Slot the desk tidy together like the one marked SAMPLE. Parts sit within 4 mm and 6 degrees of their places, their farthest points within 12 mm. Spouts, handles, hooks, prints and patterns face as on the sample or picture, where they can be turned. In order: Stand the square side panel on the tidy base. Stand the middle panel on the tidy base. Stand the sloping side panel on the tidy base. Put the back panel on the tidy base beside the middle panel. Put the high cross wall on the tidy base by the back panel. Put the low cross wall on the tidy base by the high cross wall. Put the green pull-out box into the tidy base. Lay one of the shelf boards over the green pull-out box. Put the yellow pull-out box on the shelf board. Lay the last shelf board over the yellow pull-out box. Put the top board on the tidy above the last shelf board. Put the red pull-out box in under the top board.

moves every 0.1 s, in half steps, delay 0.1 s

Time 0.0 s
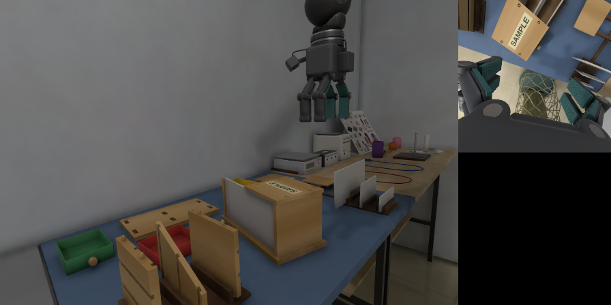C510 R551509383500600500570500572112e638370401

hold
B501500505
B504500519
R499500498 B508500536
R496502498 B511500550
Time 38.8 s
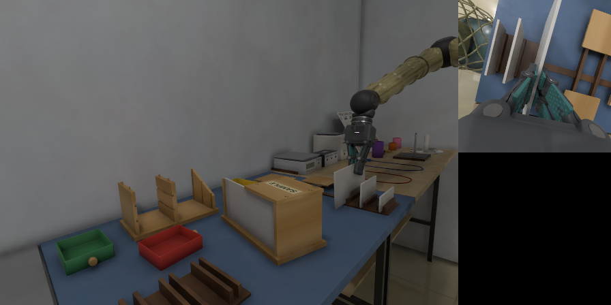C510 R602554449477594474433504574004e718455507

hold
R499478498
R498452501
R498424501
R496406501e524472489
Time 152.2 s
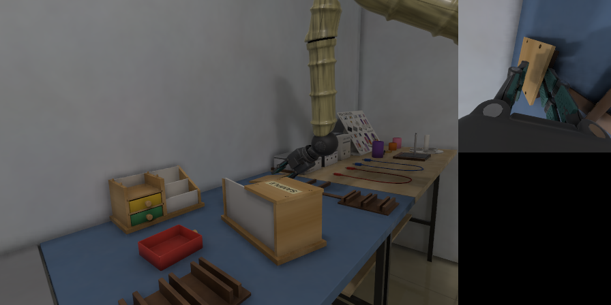C510 R549567492443554562537584461033e572420436

R502494496524500522466
R503496498513500513500
hold
hold
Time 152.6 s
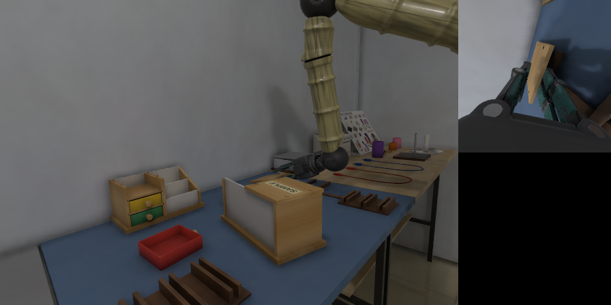C510 R550566491437537569525593473015e568427436

hold
hold
hold
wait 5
R499478498e506480487
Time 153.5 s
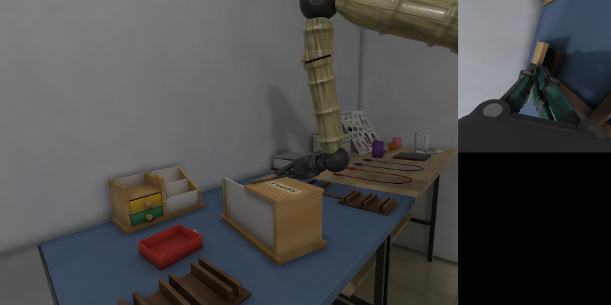C510 R550566491437536569524593474007e568428436

R499454498e514454478
R499428498e528430474
R495412496e538418467
R486416490503500501500
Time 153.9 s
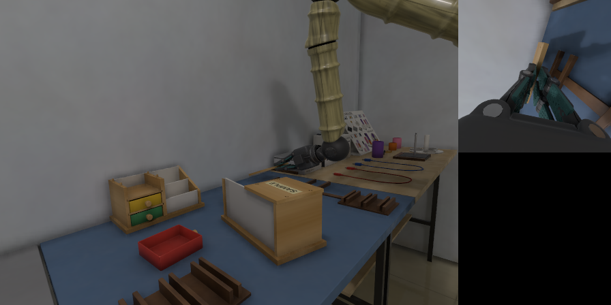C510 R550555491437536569525593473007e571418432

R476430482504500502500
R463446474505502504500
R453456466e503470440
R438468455505500504500e492484433
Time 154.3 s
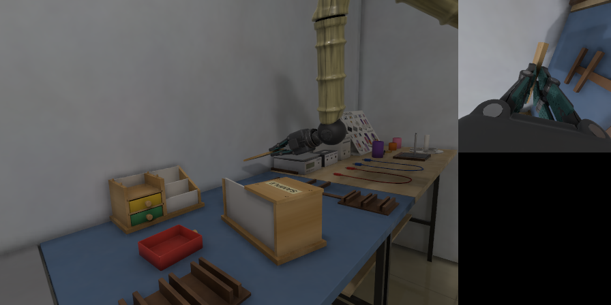C510 R543541487437534570523594475007e577404422

R427478445506500506500e482498430
R420488441506500506500e476510427
R416490438507498507500e478512438
R413490435507498507500e491508475
